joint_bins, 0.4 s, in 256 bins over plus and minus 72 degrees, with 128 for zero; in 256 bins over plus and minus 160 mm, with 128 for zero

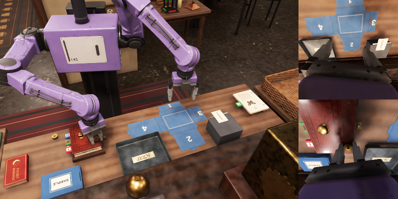R joints 96 5 75 78 72 93 -163, 496 54 75, 0 0 -100, -45 90 0, 28. L joints 155 -11 -41 116 47 -65 -37, 392 437 202, 0 0 -100, 0 100 0, 94. Torso joints 708. Base. Camera 1093 242 869, -72 5 -69, 7 100 0

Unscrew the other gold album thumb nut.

128 128 128 128 128 128 128 97 128 128 128 128 128 128 128 255 128 128 128 128
